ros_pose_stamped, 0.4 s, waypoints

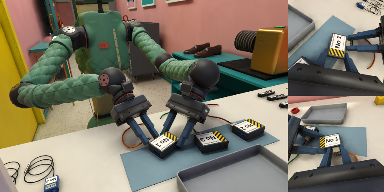R 1051 -228 27, 77 16 -61, 21 -98 0, 28. L 1082 -172 19, 14 -66 -73, -98 -21 0, 50. Camera 1402 -429 343, -80 43 -42, 50 86 -5
right_pose: {position: {x: 1.0512, y: -0.2281, z: 0.0266}, orientation: {x: -0.893, y: -0.093, z: -0.438, w: 0.045}}
right_gripper: {position: 0.0281}
left_pose: {position: {x: 1.0821, y: -0.1725, z: 0.0194}, orientation: {x: 0.723, y: -0.587, z: 0.283, w: 0.230}}
left_gripper: {position: 0.0495}

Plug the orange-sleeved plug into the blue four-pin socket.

right_pose: {position: {x: 1.0514, y: -0.2278, z: 0.0266}, orientation: {x: -0.894, y: -0.089, z: -0.438, w: 0.044}}
right_gripper: {position: 0.0001}
left_pose: {position: {x: 1.0823, y: -0.1724, z: 0.0191}, orientation: {x: 0.723, y: -0.587, z: 0.283, w: 0.229}}
left_gripper: {position: 0.0397}
